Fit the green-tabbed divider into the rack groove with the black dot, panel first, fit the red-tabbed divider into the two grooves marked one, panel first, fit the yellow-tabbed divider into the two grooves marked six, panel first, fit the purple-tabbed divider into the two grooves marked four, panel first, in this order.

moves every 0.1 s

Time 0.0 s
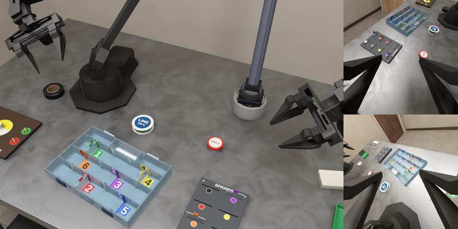C544 R420622423541552425410537476066 L554636375422563494495504600066

R499498499499500501500 L498493500500500502500
R500499499499499503500 L502492497500499502500
R501500498498497506500 L507491493500497502500
R503502496497493511500 L517491485500495502500
R505503495495490515496 L528491477499492502500
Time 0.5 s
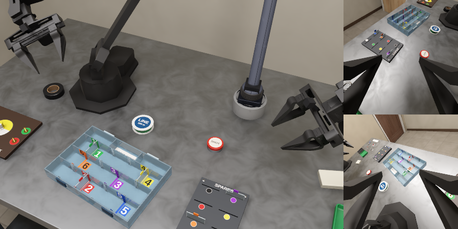C544 R421622422541552425409532472066 L556636374423563493493503600066

R506505494494487519500 L537492470499490502500
R506506493493484522500 L542494467499488502500
R506507492492482524500 L540494469499488502500
R507507492491481525496 L535494474499490502500
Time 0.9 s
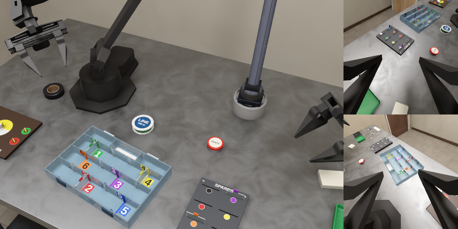C544 R422624420541556428411507455062 L568636364424563483481504598066

R507508492491481525500 L526493481499492502500
R507508492492480525500 L519493486499495502500
R506508492492480524500 L512494491
R506508492492479524496 L507494495500498502500
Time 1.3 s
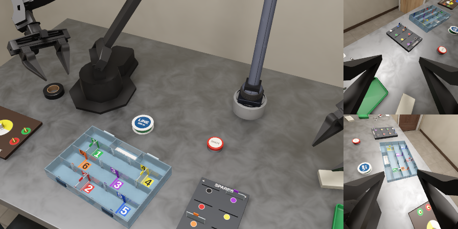C544 R425627418541561432426479436058 L576636359425563478475504597066

R506508492491479524500
R507508492491478524500 L501494500500499502500
R507508492492478523500
R507507492492478523496
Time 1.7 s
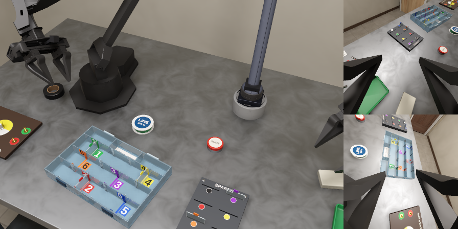C544 R426630415540565436449457425054 L576636358426563477473504596066

R507508491492478522500 L500493500
R506509491492477521500
R506510491492476520500
R506509491492476520496
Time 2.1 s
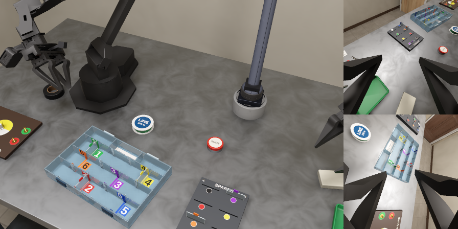C544 R429633412540570441487440421050 L576636358426563477473504596066

R506509492492476520500
R506508492492476520500
R505507492492475520500
R505505490491474520496
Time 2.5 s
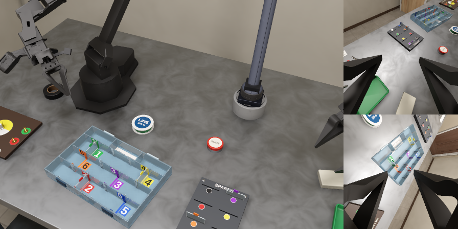C544 R431636410540573445519435427046 L576636358426563477473504596066

R504504490491474520500
R504504489491474520500
R503504490491474520500
R504504490491473519496
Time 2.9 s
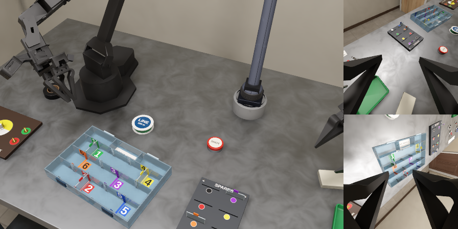C544 R433639408539578451557438447042 L576636358426563477473504596066

R504504490491473519500
R504504489491473518500
R504504489491472518500
R504504488491472517496
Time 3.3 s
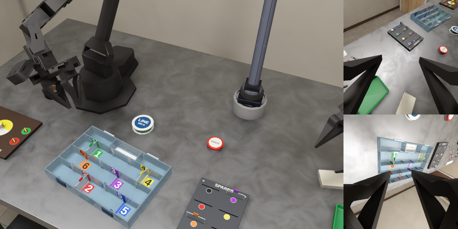C544 R435642405538581456582448475038 L576636358426563477473504596066

R505504488491472517500
R505504488491471516500
R505504488491471516500
R505504488492471515496
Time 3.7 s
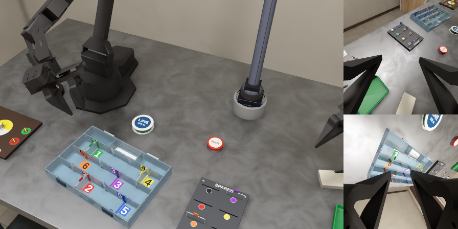C544 R438645403537585462593463509034 L576636358426563477473504596066

R505504488492471515500
R505504488492470514500
R505505488491470514500
R504507488491470513496
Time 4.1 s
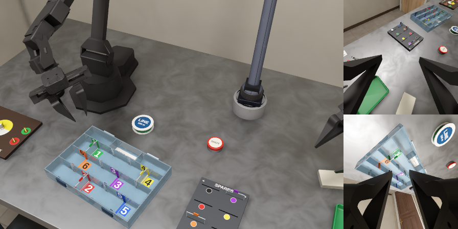C544 R440648400536587468588480543030 L576636358426563477473504596066

R504509488492470513500
R505512488492471512500
R505516490493474510500
R505520492495479507500
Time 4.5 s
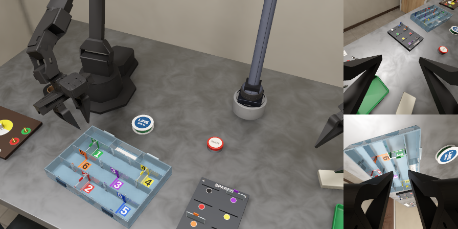C544 R442652398534590473570495572026 L576636358426563477473504596066

R503522496497486505500
R502520499
R502513500
R501507499
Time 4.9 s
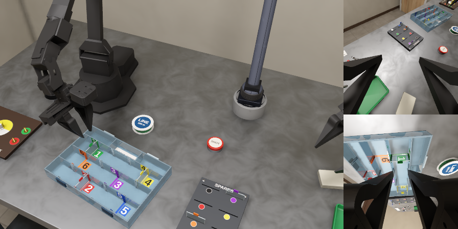C544 R442659397534591475561500580026 L576636358426563477473504596066

hold
hold
hold
R501500499
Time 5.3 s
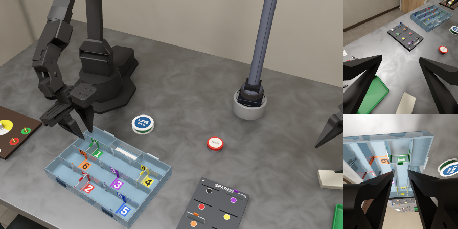C544 R442660397534591475561500580026 L576636358426563477473504596066

R502505498499500499500
R503511497499500498500
R504517497
R504519496499500498500
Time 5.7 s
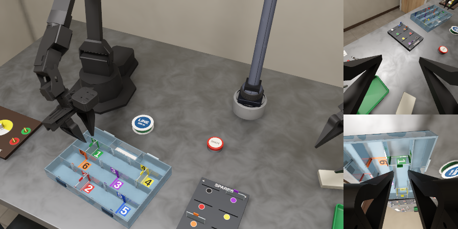C544 R443664396535590475560499580026 L576636358426563477473504596066

R503518497
R502514498
R501509499
hold
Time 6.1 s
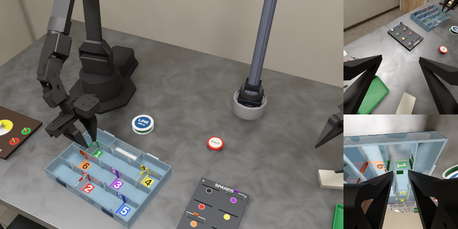C544 R444668396536590474560499580026 L576636358426563477473504596066

hold
hold
R501499499499500500474
hold
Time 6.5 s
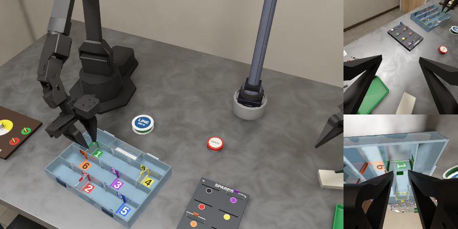C544 R444669396536590474560499580021 L576636358426563477473504596066

hold
hold
hold
hold
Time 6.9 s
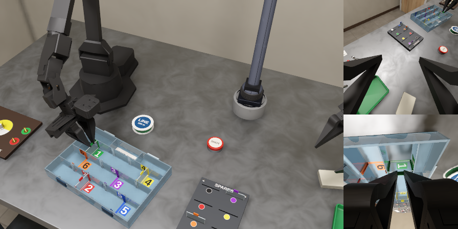C544 R444669396536590474560499580011 L577636358426563477473504596066

R501498499
R500494496499500502500
R500490494499500503500
R499483493
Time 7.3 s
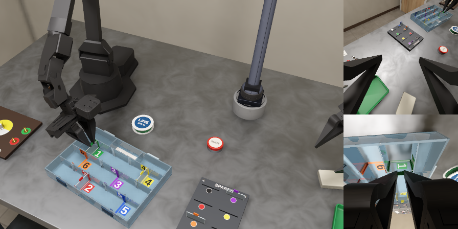C544 R444669396535590475561499580011 L577636358426563477473504596066

R499477493
R499471494
R499468495
R499469496
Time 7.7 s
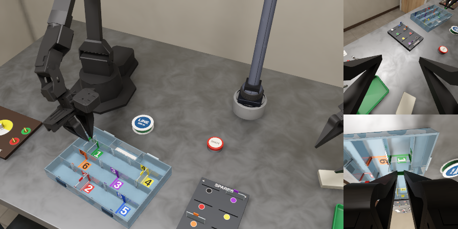C544 R444662396534591476561499580011 L577636358426563477473504596066

R500474496
R500481496
R500487496497500501500
hold
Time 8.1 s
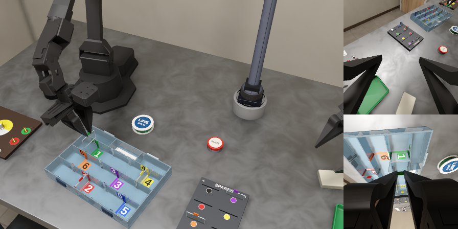C544 R444658396534591476561499580011 L577636358426563477473504596066

hold
hold
R504488494498502501500
R509484493498504501500
R518480489499508501500
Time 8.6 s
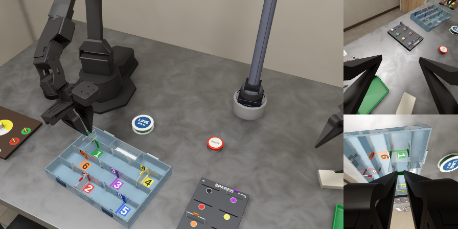C544 R445657396533591475563499578011 L577636358426563477473504596066

R526480486500511501500
R535484483501515502500
R541489481502517503500
R544492480501518503500
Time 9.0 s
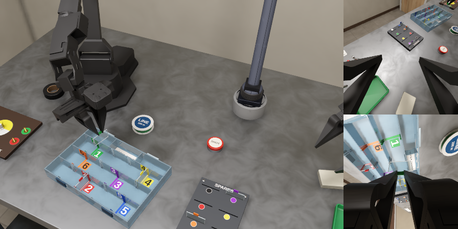C544 R455653392527593474576496565011 L577636358426563477473504596066

R544495480501519503500
R544495480501519502500
R545494479500519502500
R544494479500519502500
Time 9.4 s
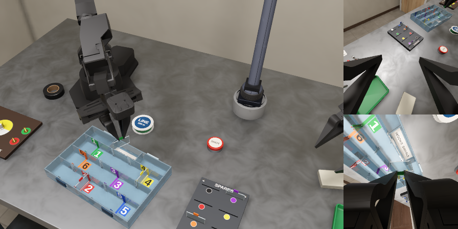C544 R467654388519594474588495547011 L577636358426563477473504596066

R544494478500519503500
R545495479499519503500
R545495481499519503500
R545494481498519502500
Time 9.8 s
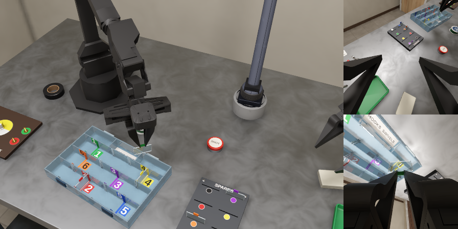C544 R483654382509596472598497520011 L577636358426563477473504596066

R545494481498519502500
R544493480497520502500
R544493480497520502500
R544493480496520502500
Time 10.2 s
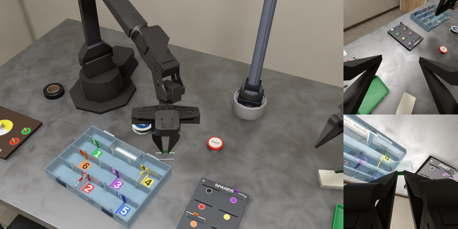C544 R497654377499596471600499495011 L577636358426563477473504596066

R544494480496520502500
R545494480495520502500
R545494480495520502500
R543496481494519502500
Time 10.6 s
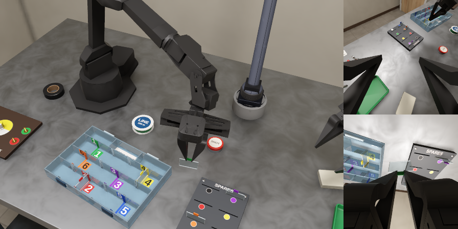C544 R511654371489594469596502471011 L577636358426563477473504596066

R540500483494518501500
R532507486495513500500
R523514490496509500500
R513515494
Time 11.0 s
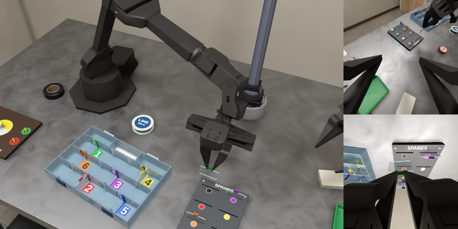C544 R521658367482593468589502455011 L577636358426563477473504596066

R506513497498502500500
R503505498
hold
R501498499
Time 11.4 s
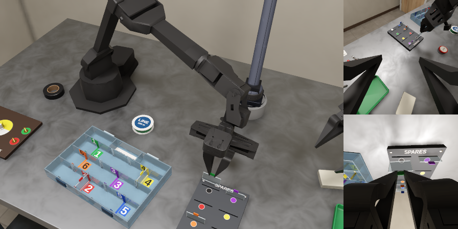C544 R522662367481593468588502453011 L577636358426563477473504596066

hold
hold
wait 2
R503497497499500500500
R504499496
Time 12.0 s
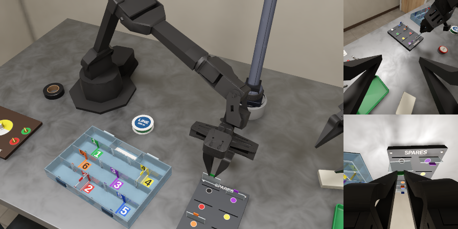C544 R522663367480593468588503453011 L577636358426563477473504596066

R503501496
R503501497498500500500
R502502497
R503503498
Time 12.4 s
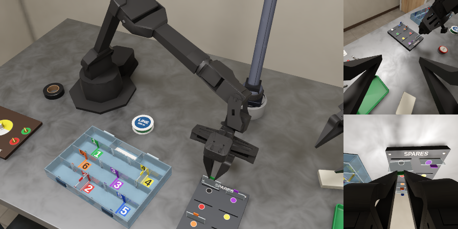C544 R522665366479592468588504453011 L577636358426563477473504596066

R505501498
R506500497
R505499497498500498500
R504499497
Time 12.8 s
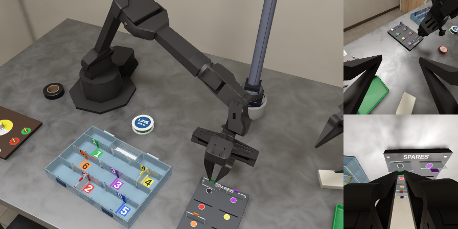C544 R523668366479592468588504453011 L577636358426563477473504596066

R501500497497500495500
R499502498496500493500
R498500499495500492500
R499500500496500493500
